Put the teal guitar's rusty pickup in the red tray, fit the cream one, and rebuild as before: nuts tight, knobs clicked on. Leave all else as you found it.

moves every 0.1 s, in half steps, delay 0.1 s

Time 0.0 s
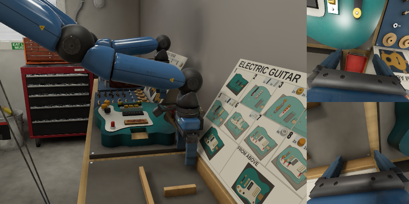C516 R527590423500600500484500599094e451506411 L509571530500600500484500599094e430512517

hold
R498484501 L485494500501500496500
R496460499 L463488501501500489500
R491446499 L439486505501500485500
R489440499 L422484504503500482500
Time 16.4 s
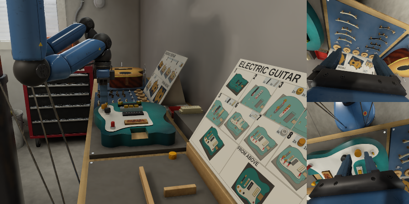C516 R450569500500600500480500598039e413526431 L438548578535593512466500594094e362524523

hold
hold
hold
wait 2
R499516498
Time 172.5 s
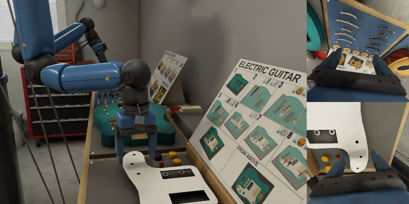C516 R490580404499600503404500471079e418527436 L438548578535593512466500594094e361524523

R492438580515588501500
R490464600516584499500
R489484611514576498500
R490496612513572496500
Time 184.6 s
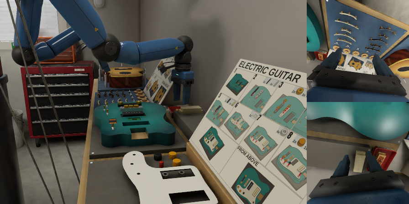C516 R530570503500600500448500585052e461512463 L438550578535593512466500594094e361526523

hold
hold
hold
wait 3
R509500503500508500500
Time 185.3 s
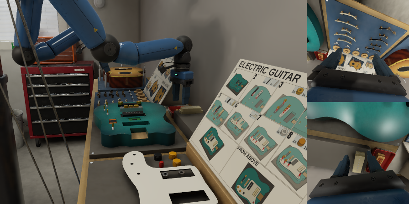C516 R530570503500600500446500584052e460513463 L438550578535593512466500594094e361526523

R522500510500516500500
R534500514500522500500
R540500519500526500500
R539502517500528500500
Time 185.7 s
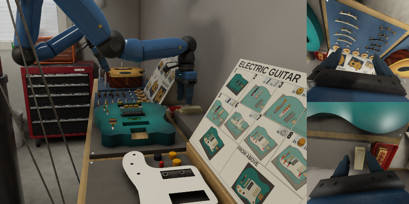C516 R535571506500600500457500590052e465509465 L438550578535593512466500594094e361526523

R534504514500528500500
R522512510500524500500
R513522506500520500500
R505532503502514499500
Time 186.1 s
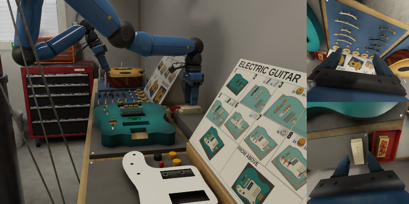C516 R541573508499600499476501597052e473501469 L438550578535593512466500594094e361526523

R502530499
R499520498
hold
hold
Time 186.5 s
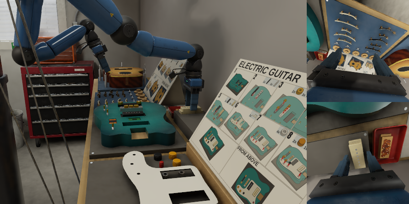C516 R542578508500600500480500598052e475498470 L438550578535593512466500594094e361526523

R500498500500500500472
hold
hold
hold
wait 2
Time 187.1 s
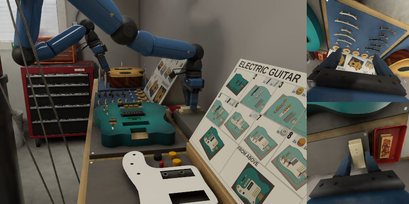C516 R542578509500600500480500598037e475498470 L438550578535593512466500594094e361526523

hold
hold
R498488501
R497474499
R484462488
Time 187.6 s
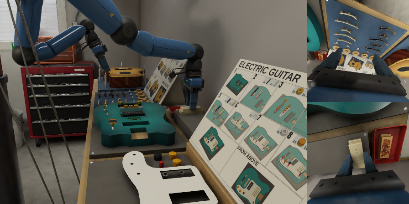C516 R542577509500600500480500598036e475499470 L438550578535593512466500594094e361526523

R464458474
R444466455
R427480444
R420494440498500501500
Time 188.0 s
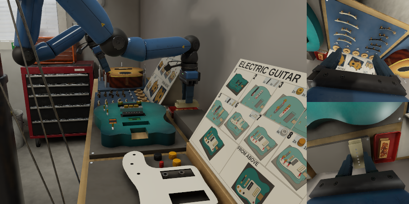C516 R535569503500600500480500598036e465509464 L438550578535593512466500594094e361526523

R420498440
R420500440
R422502439
R422502439
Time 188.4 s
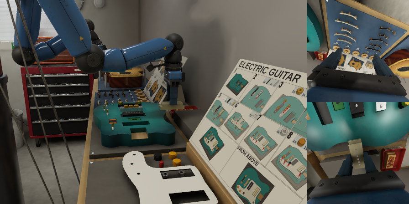C516 R517568490500600500480500598036e447521453 L438550578535593512466500594094e361526523

R420500440
R420500440
R422500439
R425502444
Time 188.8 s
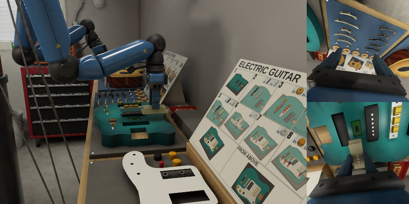C516 R500568477500600500480500598036e430527443 L438550578535593512466500594094e361526523

R437506453
R458514467
R478520484
R492516494
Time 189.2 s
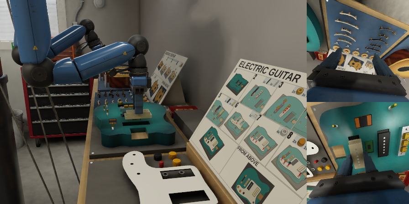C516 R487570466500600500480500598036e415529436 L438550578535593512466500594094e361526523

hold
R500500500
hold
hold
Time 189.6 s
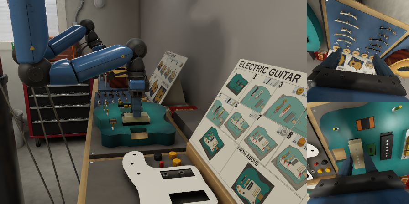C516 R486572466500600499480500598036e413529436 L438550578535593512466500594094e361526523

hold
hold
hold
R500502500
R499506498
